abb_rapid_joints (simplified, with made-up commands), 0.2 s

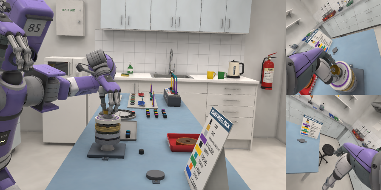R joints 38 132 45 114 -56 80 -132, 370 -198 364, 0 0 -100, 100 0 0, 96, tips 15 -12 123, 21 106 124, 4 106 125, -13 107 122. L joints 107 79 -38 141 93 -88 42, 377 221 172, 0 0 -100, -94 34 0, 31, tips 16 -23 124, 24 -69 126, 6 -69 125, -10 -40 62. Torso joints 347. Base. Camera 1038 -720 427, -47 87 -17, 88 48 3
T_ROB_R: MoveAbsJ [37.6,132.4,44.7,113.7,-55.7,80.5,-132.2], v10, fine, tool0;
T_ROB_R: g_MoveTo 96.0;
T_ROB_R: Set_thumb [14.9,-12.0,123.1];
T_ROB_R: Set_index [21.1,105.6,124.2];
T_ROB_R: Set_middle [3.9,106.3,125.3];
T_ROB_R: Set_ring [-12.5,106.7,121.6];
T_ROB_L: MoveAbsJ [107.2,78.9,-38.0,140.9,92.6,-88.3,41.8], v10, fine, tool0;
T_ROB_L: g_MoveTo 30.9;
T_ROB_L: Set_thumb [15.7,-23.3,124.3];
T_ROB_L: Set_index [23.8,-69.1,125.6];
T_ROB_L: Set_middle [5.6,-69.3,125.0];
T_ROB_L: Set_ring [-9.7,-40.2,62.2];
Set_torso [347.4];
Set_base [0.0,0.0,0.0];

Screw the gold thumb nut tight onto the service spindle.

T_ROB_L: MoveAbsJ [107.2,78.9,-37.9,140.9,92.6,-88.4,41.8], v10, fine, tool0;
T_ROB_L: g_MoveTo 16.0;
T_ROB_L: Set_thumb [17.7,-53.3,114.3];
T_ROB_L: Set_index [21.8,-50.1,120.6];
T_ROB_L: Set_middle [5.6,-52.3,119.0];
T_ROB_L: Set_ring [-9.7,-40.2,59.1];
Set_base [0.1,0.1,0.0];
